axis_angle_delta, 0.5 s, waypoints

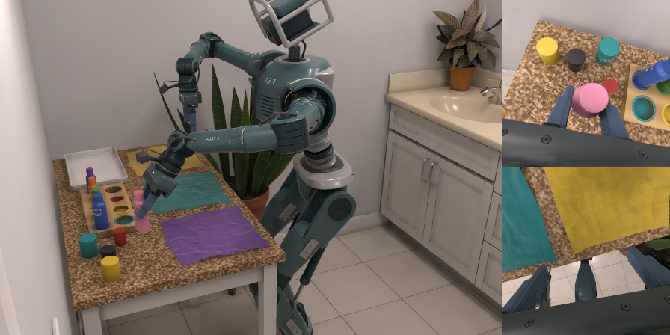R 365 -176 160, 0 0 -100, 11 -99 0, 110. L 545 382 123, 60 15 -79, 23 -97 -1, 35. Base. Camera 478 1645 785, -17 -90 -40, -98 19 -1

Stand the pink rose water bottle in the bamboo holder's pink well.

right position: 0.0 0.0 0.0
left position: 5.5 -19.1 0.1; rotation: -0.01 0.01 -1.00 14.7; gripper: 3.2
base: 0.0 0.0 0.0
